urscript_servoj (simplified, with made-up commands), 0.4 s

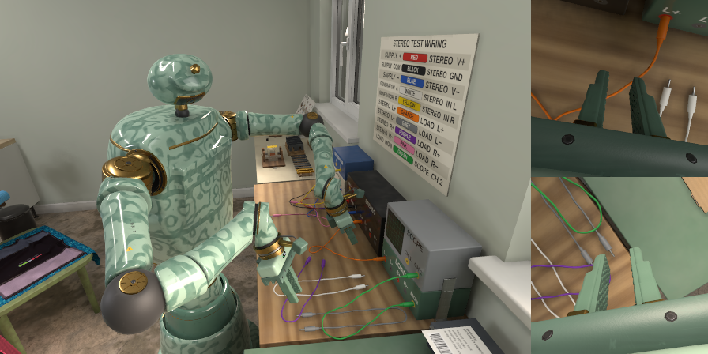R joints 77 52 -84 130 82 -103 111, 444 -193 159, 40 0 -92, 0 -100 0, 23. L joints 98 26 -117 98 83 -82 130, 543 157 96, 37 17 -91, 39 -92 -1, 23. Torso joints 313. Base. Camera 606 -721 707, -34 85 -41, 94 35 -7
right: servoj([1.3483, 0.9037, -1.4725, 2.2757, 1.4347, -1.7937, 1.9386])
right: rq_move(203)
left: servoj([1.7047, 0.4612, -2.0383, 1.7135, 1.4473, -1.4256, 2.2643])
left: rq_move(201)
set_torso([0.313])
set_base([0.000, 0.000, 0.0000])

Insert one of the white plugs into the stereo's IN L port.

left: servoj([1.6174, 0.2162, -1.9949, 1.4469, 1.4838, -1.4287, 2.2483])
set_base([0.000, 0.000, -0.0004])
